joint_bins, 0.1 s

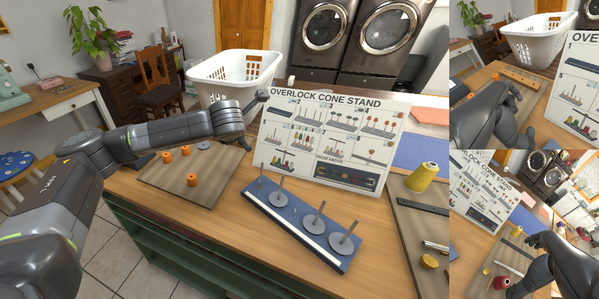R joints 109 66 -69 110 -99 92 -138, 469 -315 1115, 0 0 -100, 100 0 0, 96, tips 15 -12 123, 21 106 124, 4 106 125, -13 107 122, -28 104 102. L joints 84 46 -73 109 41 -92 119, 581 210 960, 37 -29 -88, -61 -80 1, 38, tips 15 -11 115, 15 -83 115, 6 -44 74, -10 -41 66, -22 -39 60. Torso joints 238. Base. Head 25 35. Camera 118 37 1337, 69 35 -63, 43 -90 -4

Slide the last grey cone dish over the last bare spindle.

128 128 128 128 128 128 128 255 128 128 128 128 128 128 128 128 128 128 128 128 128 128 128 126 128 128 120 124 126 133 100 128 128 128 128 128 128 128 128 128 128 128 128 128 128 128 128 128 128 128 128 128
